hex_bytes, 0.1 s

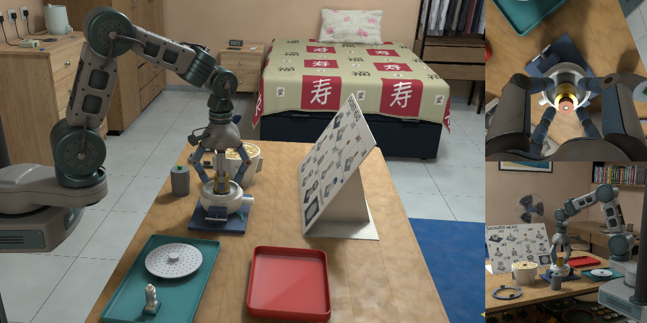R -50 561 1133, 0 100 0, -4 0 100, 66, tips 0 -42 158, 42 0 157, 0 42 157, -42 0 158. Base. Camera 675, 0 41 91, 100 -1 0

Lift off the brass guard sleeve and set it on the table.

800800800800800800AFD8008997FF772800801800774801897800801800800800
